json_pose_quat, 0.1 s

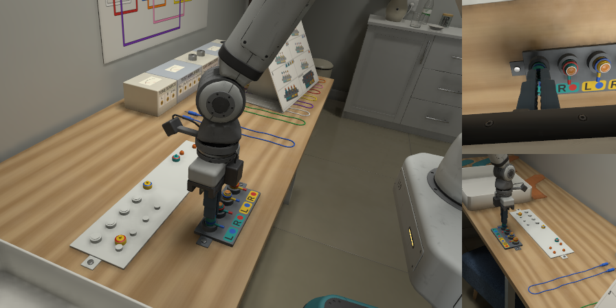R 509 143 51, 0 0 -100, -8 -100 0, 4. Base. Camera 375 597 464, 20 -83 -52, -95 -29 10
{"arm": {"position": [0.509, 0.143, 0.051], "rotation": [0.000, 0.999, -0.042, -0.002], "gripper": 0.004}, "base": [0.000, 0.000, 0.000]}

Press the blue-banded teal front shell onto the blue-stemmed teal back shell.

{"arm": {"position": [0.509, 0.143, 0.044], "gripper": 0.000}}
